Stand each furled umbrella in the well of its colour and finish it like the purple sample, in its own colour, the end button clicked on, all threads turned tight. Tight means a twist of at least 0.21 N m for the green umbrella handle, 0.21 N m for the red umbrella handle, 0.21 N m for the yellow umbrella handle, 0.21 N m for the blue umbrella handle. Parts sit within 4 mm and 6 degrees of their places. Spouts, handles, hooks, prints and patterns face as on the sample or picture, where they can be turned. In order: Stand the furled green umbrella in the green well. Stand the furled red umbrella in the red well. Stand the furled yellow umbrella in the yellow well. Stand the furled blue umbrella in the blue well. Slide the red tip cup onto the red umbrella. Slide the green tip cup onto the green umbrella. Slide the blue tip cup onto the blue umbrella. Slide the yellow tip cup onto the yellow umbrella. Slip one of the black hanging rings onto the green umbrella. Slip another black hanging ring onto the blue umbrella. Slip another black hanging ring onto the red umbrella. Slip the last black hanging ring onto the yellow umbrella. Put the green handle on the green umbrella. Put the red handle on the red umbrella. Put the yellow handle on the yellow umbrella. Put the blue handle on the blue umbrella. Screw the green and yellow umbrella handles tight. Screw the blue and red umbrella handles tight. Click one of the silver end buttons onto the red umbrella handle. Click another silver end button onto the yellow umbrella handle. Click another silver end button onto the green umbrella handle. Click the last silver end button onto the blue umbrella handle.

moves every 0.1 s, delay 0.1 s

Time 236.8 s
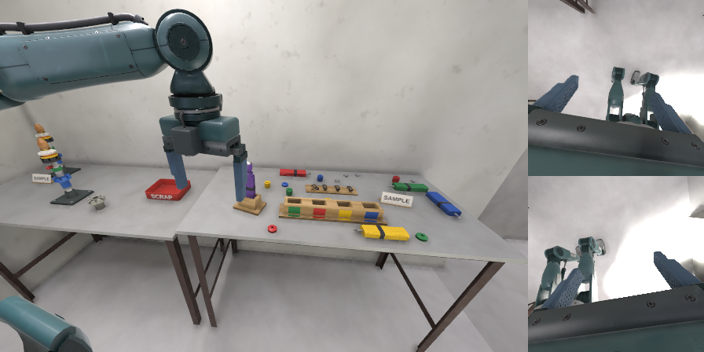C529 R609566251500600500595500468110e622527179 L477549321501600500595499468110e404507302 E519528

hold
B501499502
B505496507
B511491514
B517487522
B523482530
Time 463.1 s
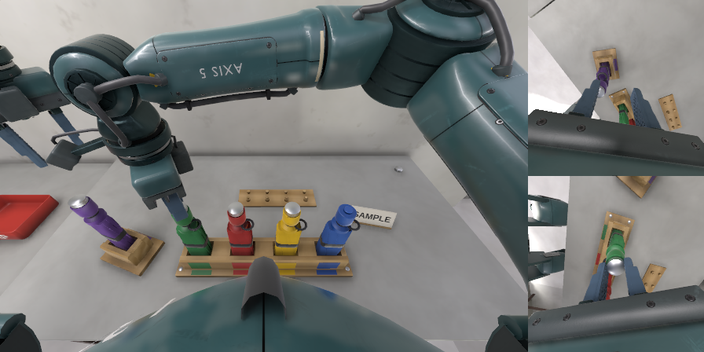C545 R461573298499600500450499587026e537512304 L410555317500600501564499576048e369528260 E500545

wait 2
R500511500
R501508500
R500504500
R500501500
hold
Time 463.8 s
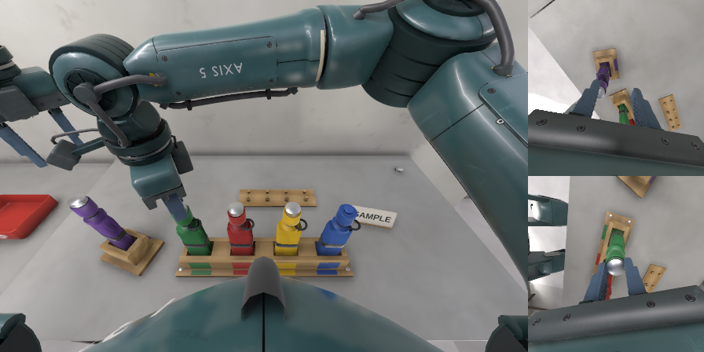C545 R462573297499600500450500587026e537512304 L410555317501600500564499577048e370528260 E500545

hold
R501501500500500500517
hold
hold
hold
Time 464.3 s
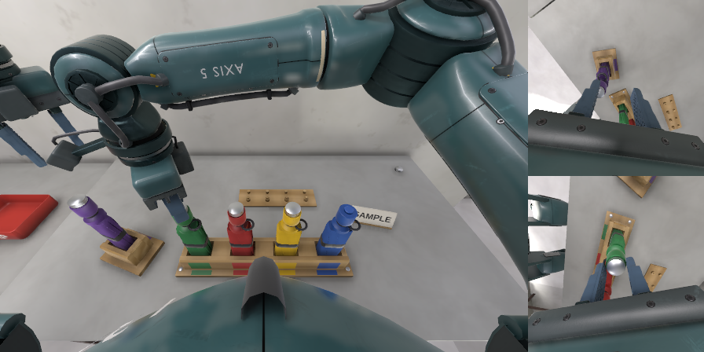C545 R462573297499600500450500587036e537512304 L410555317501600500564499576048e370528260 E500545

R499500500
hold
R500499500
R500493500
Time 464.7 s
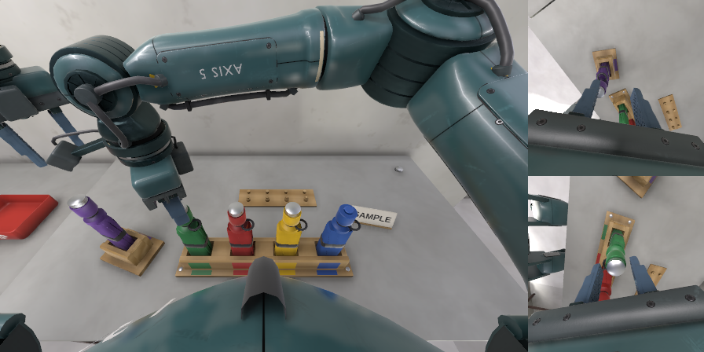C545 R462573297499600500450500587043e537512304 L410555317501600500564499576048e370528260 E500545

R502488501500499500500
R509485505500495500500
R519485510501491499506
R536488519501485498500
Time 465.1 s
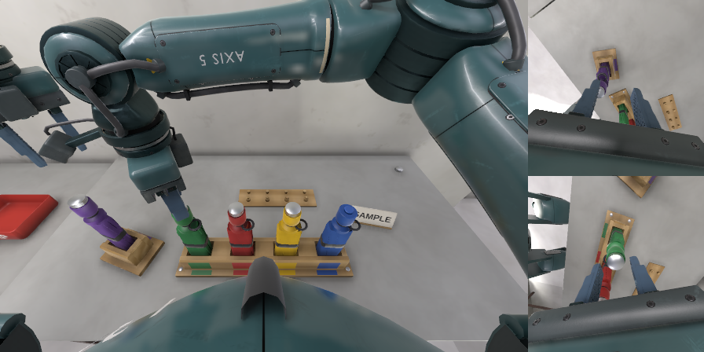C545 R463569298499600500448500585043e539511304 L410555317501600500564499576048e370528260 E500545

R550494525502479497500
R559499529502474497500
R561501530502472496500
R559503530501470495500
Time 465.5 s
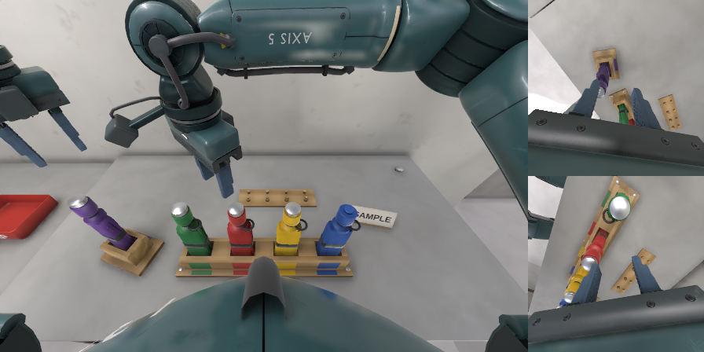C545 R482566308502600503426499567049e556511306 L410555317501600500564499576048e370528259 E500545

R558505530501469494500
R559507530501467494500
R558508528501466494500
R557508528500465493500
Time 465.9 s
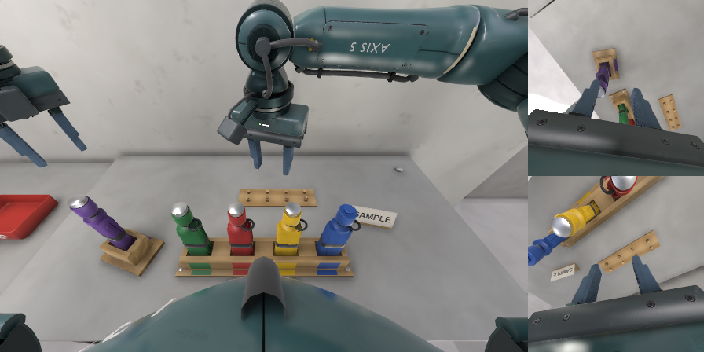C545 R506568320506600507404504529049e577516305 L410555317501600500564499576048e370528259 E500545

R557508529500465492500
R557509529500464492500
R557510529499464492500
R555511528498464491500e531507482
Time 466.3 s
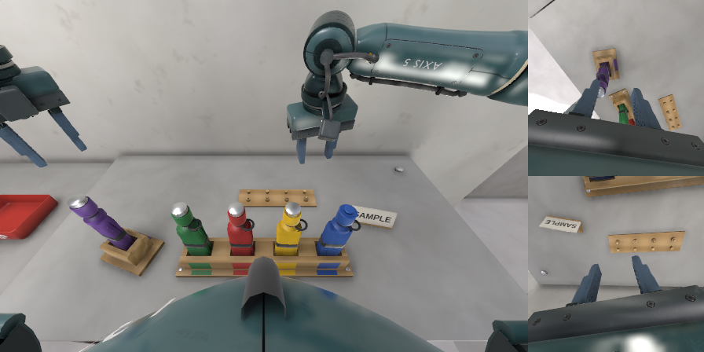C545 R530571332512599512403514479049e594521299 L410555317501600500564499576048e370528259 E500545

R555511528498464490500
R556511529498463490500
R556512529498463490500
R555514528497464489500
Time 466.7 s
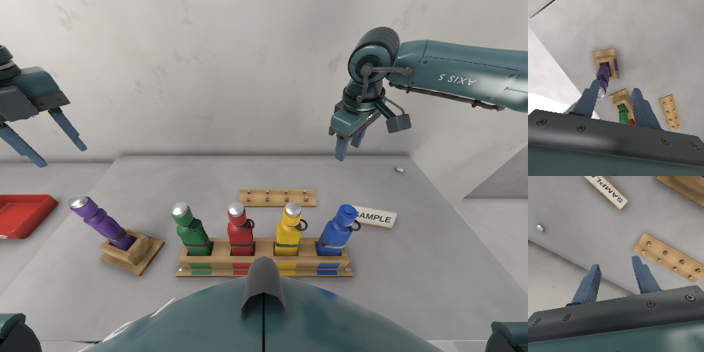C545 R553576344517597517429524434049e606525292 L410555317501600500564499576048e370528260 E500545

R555514528496464488500
R556515528496464488500
R555516528496466489500
R556518528495466488500e508506492
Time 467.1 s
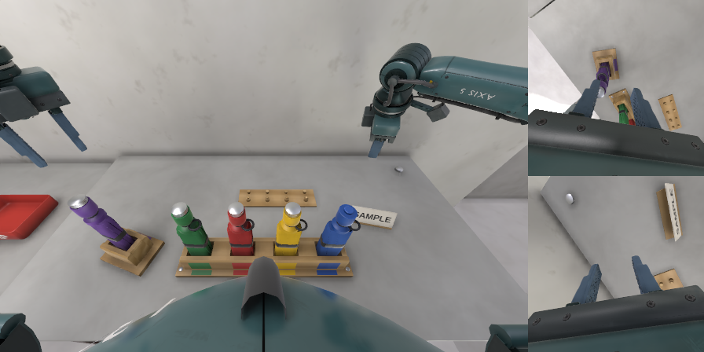C545 R576582356522595522474528407049e613529286 L410555317501600500564499576048e370528259 E500545

R555519529495467488500e504504496
R554521528495469488500
R554523528495470488500
R554528528495471488500
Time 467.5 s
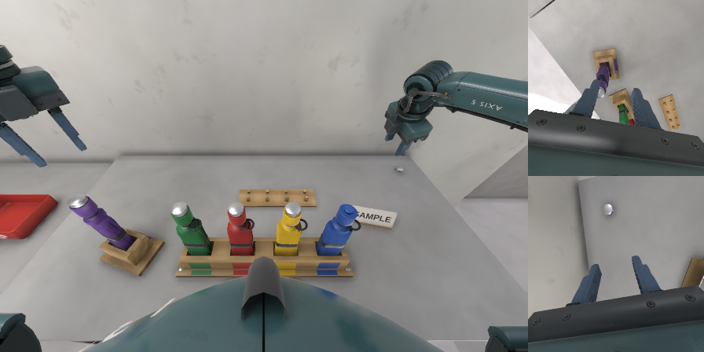C545 R599590368526593527523521405049e615532284 L410555317501600500564499576048e370528260 E500545

R551531527495473489500
R544535524495477490500
R536537520496480491500
R523532514497485493500
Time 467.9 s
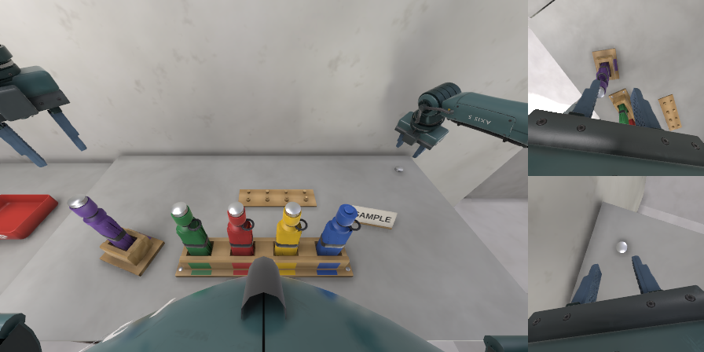C545 R621603378530590530559507419049e612538288 L410555317501600500564499576048e370528260 E500545

R511524508499490496500
R501514504500495498500
R500509501500498499500
R499504501
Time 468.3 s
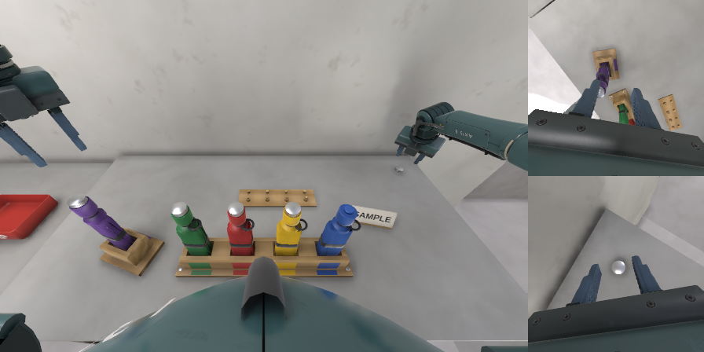C545 R628613382532589532571500430049e609544291 L410555317501600500564499576048e370528260 E500545

hold
hold
hold
hold
R500506500
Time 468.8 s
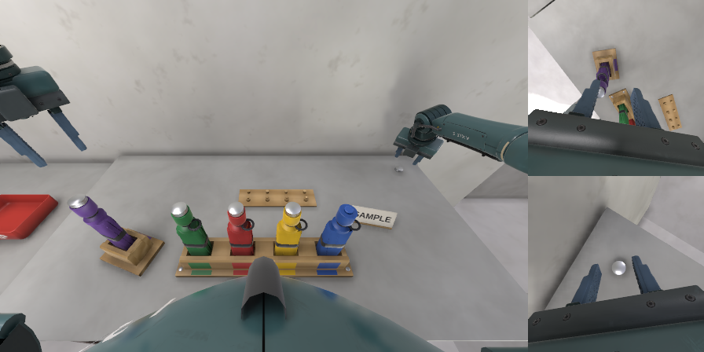C545 R628614382532589533571500430049e608545291 L410555317501600500564499576048e370528260 E500545

R500513500
R500521500
R500523500500499500500
R500519500
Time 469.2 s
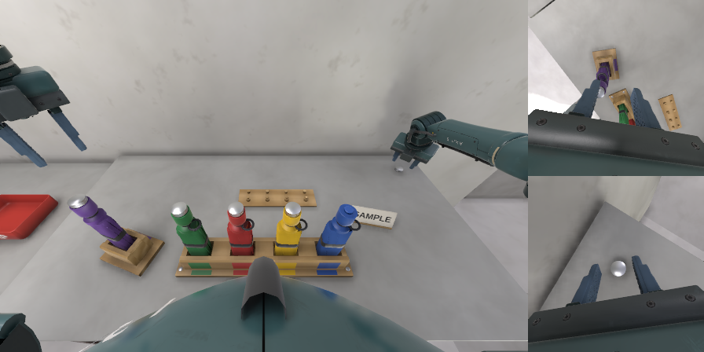C545 R628620382532589532571500430049e607547292 L410555317501600500564499576048e370528260 E500545

R500513500500500500460
R500506500500500500460
R500502500500500500460
R500500500500500500462
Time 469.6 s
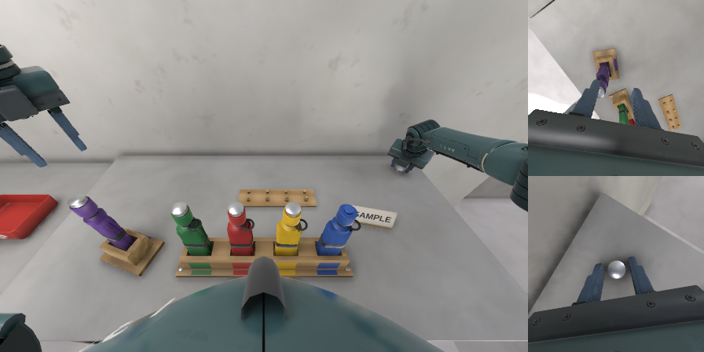C545 R628625382531589532572500431029e605551293 L410555317501600500564499576048e370528260 E500545

hold
hold
R500499500
R500493500500501500500
R499485499500503501500
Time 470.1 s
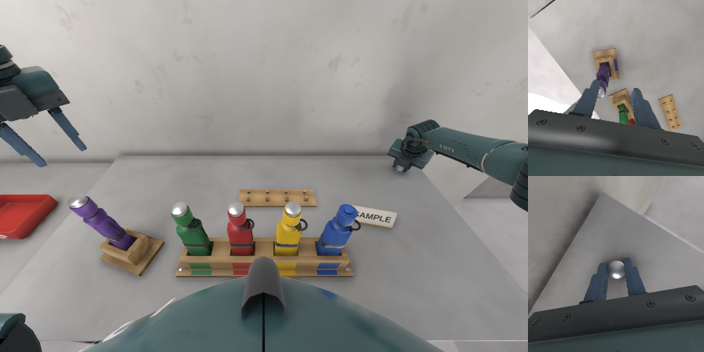C545 R628625382531589532572500431026e605550293 L410555317501600500564499576048e370528260 E500545

R495473495500508504500
R488463489501515508500
R479457480501523512500
R470458472500528514500
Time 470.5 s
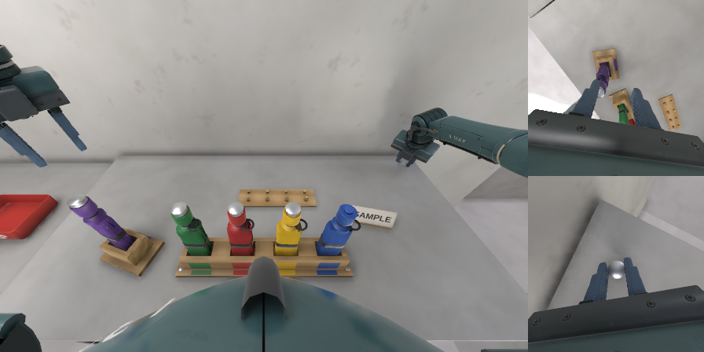C545 R625615380530591530563504423026e609545291 L410555317501600500564499576048e370528259 E500545

R464462467499531515500
R461466464499534515500e513479485
R460470462498537514500e510484488
R460473462496538513500e507488490
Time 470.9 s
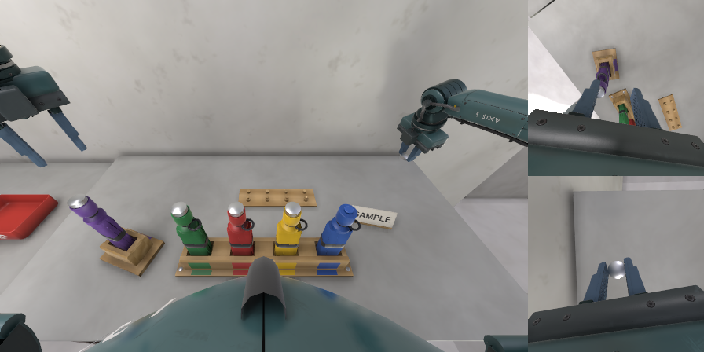C545 R612598367522596519523514404026e616536284 L410555317501600500564499576048e370528260 E500545

R458475461495540512500e505490492
R459477462494540511500
R458478461493541510500
R458479461492541508500
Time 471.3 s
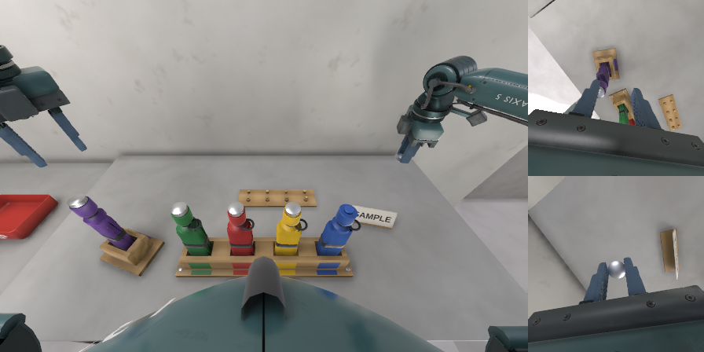C545 R595588352512599504466508406026e619531280 L410555317501600500564499576048e370528260 E500545

R457480460491542507500
R457481461490542505500
R457481461488541504500e499490499
R456482461487540502500
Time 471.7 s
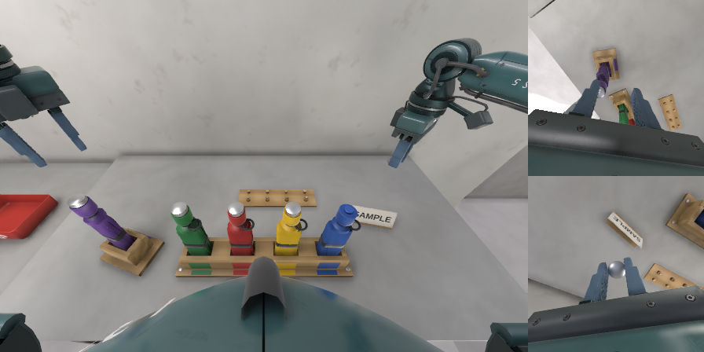C545 R578579336500599490420494441026e619529278 L410555317501600500564499576048e370528260 E500545

R455482459486539501500
R454483459486538500500
R454483458486536498500
R453485457485534497500
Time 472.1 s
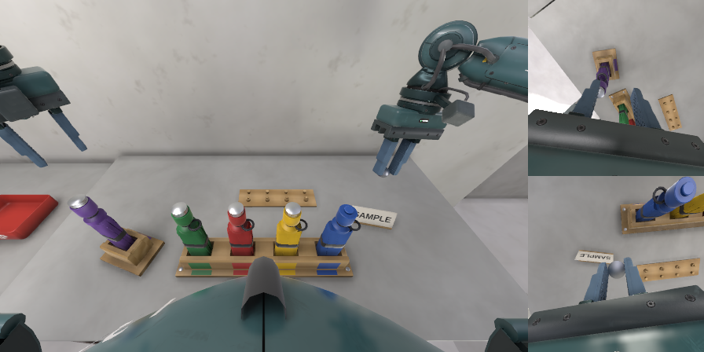C545 R561572319489596475401487494026e619525278 L410555317501600500564499576048e370528259 E500545

R453487458485531497500
R455489460486527497500
R465494469490520497500e492490506
R477500480493512498500e495493504
